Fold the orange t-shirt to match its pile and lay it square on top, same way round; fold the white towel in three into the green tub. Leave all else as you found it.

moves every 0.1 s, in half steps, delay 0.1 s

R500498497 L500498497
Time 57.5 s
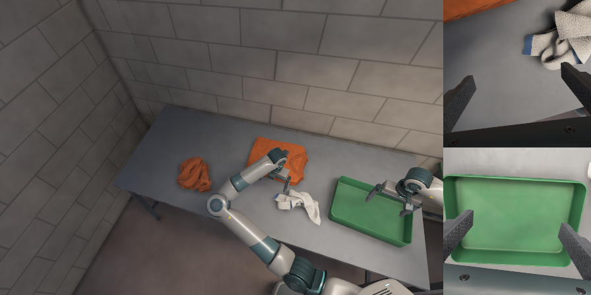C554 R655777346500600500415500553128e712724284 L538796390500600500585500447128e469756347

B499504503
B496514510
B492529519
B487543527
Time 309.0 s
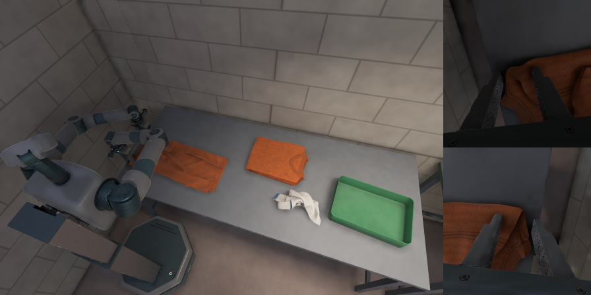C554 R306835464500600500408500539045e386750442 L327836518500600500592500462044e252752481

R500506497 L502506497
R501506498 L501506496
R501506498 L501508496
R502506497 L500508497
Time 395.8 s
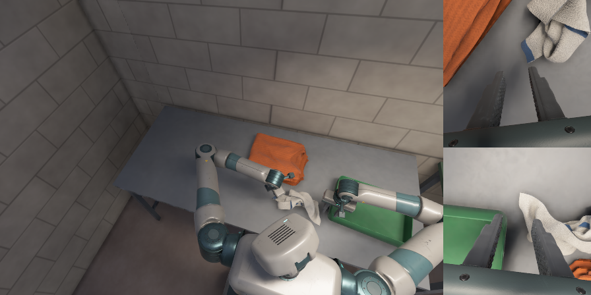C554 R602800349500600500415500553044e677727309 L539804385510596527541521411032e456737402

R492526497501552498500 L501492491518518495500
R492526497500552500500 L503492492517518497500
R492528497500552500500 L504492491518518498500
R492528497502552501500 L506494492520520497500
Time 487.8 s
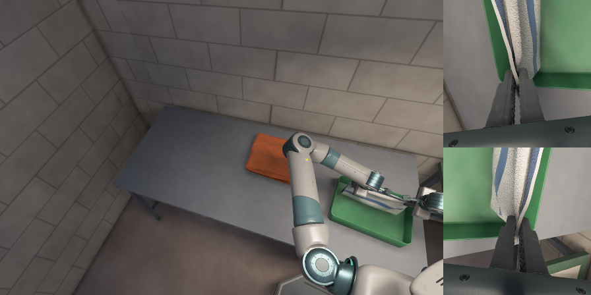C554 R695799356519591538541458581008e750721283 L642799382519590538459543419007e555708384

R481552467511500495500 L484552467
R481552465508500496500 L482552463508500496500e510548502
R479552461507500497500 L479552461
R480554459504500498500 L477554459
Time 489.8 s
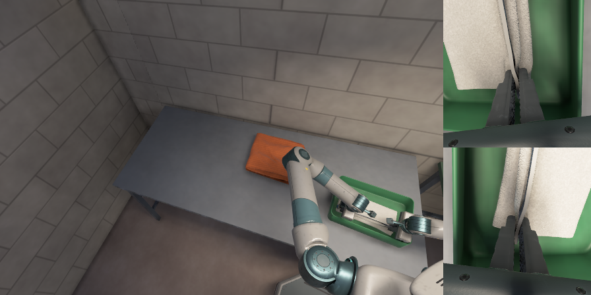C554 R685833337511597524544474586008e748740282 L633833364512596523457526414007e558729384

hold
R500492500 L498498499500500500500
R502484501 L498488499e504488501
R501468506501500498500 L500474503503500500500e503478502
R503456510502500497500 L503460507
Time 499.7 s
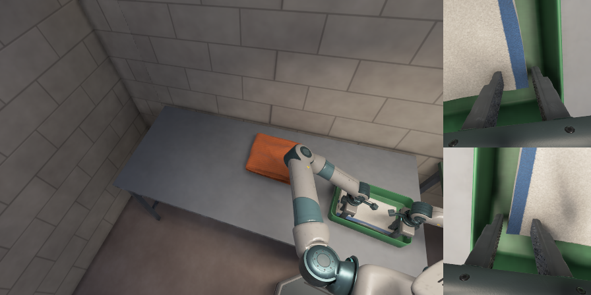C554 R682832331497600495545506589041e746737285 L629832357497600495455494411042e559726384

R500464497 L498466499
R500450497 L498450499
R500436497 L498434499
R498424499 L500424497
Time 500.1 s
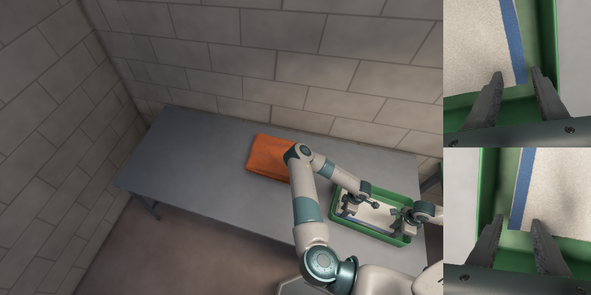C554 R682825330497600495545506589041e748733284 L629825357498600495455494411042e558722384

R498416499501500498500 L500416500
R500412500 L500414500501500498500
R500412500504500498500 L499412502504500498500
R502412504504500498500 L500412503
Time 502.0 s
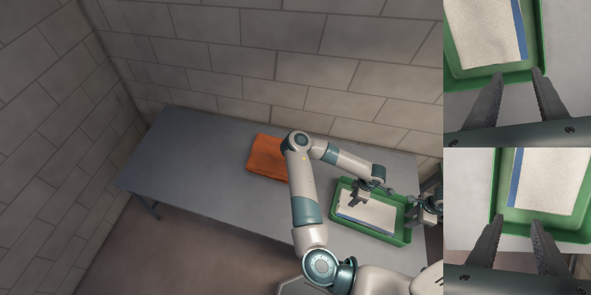C554 R683792333500600500545500589041e750713283 L630792360500600500455500411042e552700383

B479500500
B464500500
B451500500
B441500500
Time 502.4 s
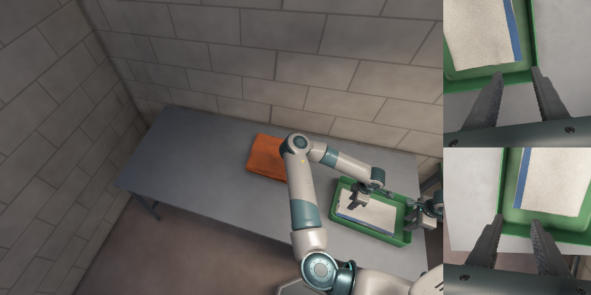C554 R677793322500600500545500589041e745713272 L625793349500600499455499411042e546700372

B436500500
B437500501
B442500501
B450500500
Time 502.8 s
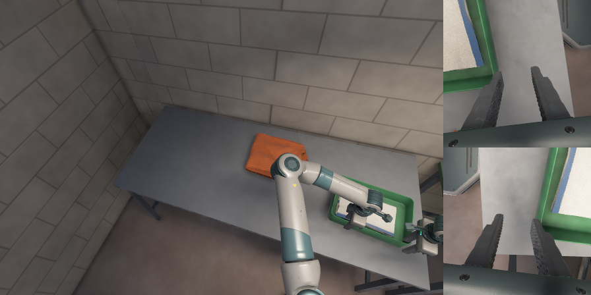C554 R666792301500600500545500589041e733713249 L614792328500600500455500411042e535700349

B462500500
B476500500
L502500501
hold
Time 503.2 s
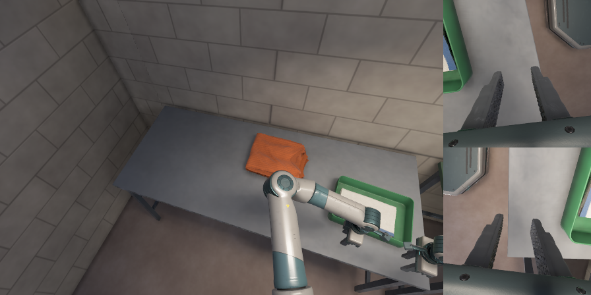C554 R660792288500600500545500589041e728713239 L608792315500600500455500411042e530700339

hold
hold
hold
hold
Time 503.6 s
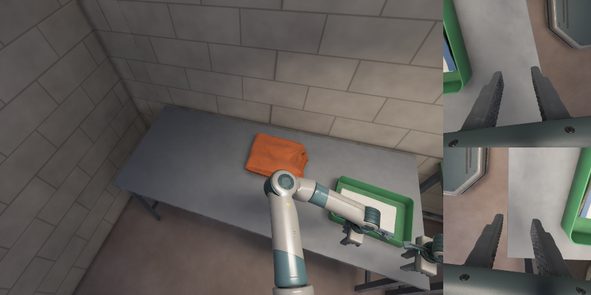C554 R661793290500600500545500589041e728713240 L608793316500600500455499411042e530700340

hold
hold
hold
hold
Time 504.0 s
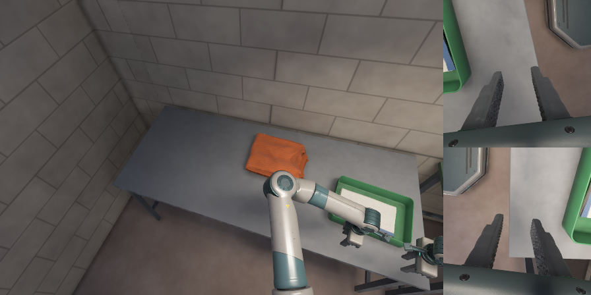C554 R661792289500600500545500589041e728713239 L608792316500600500455500411042e530700339

hold
hold
hold
hold
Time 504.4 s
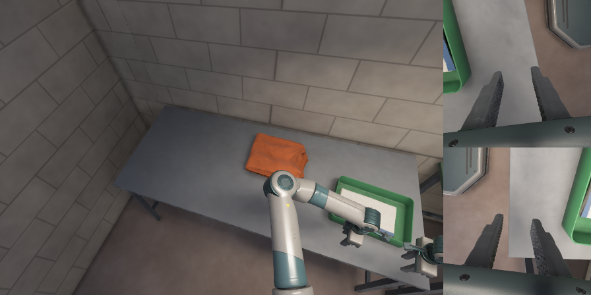C554 R661792289500600500545500589041e728713239 L608792316500600500455500411042e530700339

hold
hold
hold
hold
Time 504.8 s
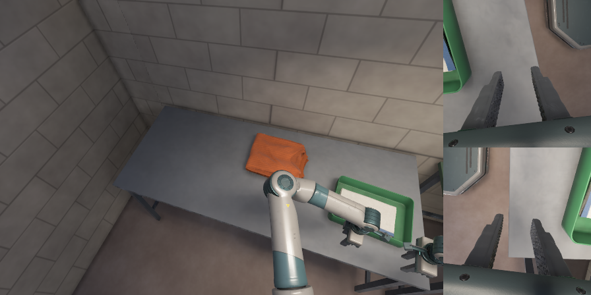C554 R661792289500600500545500589041e728713239 L608792316500600500455500411042e530700339

hold
hold
hold
hold
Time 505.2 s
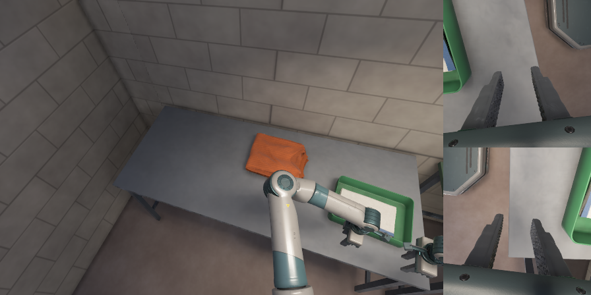C554 R661792289500600500545500589041e728713239 L608792316500600500455500411042e530700339

done
